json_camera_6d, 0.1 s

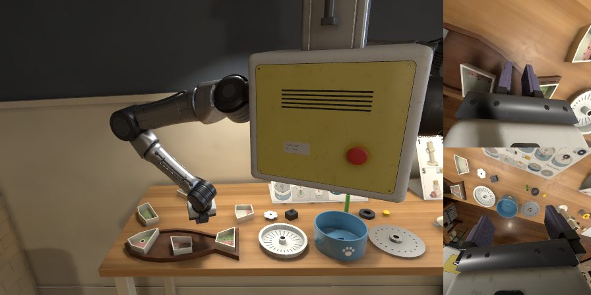R 430 -201 1052, 0 93 37, 91 -15 39, 94. L -75 260 1028, -7 62 78, 97 -13 19, 22. Base. Camera 690, -6 -94 -35
{"right": {"position": [0.430, -0.201, 1.052], "rotation": [-0.417, -0.338, 0.844, 0.909, -0.150, 0.389], "gripper": 0.094}, "left": {"position": [-0.075, 0.260, 1.028], "rotation": [-0.220, -0.775, 0.593, 0.973, -0.132, 0.190], "gripper": 0.022}, "base": [0.000, 0.000, 0.000]}

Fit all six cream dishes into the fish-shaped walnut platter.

{"right": {"position": [0.430, -0.201, 1.052], "rotation": [-0.417, -0.338, 0.843, 0.909, -0.150, 0.390], "gripper": 0.094}, "left": {"position": [-0.026, 0.246, 1.058], "rotation": [-0.184, -0.779, 0.599, 0.982, -0.117, 0.150], "gripper": 0.022}, "base": [0.000, 0.000, 0.000]}
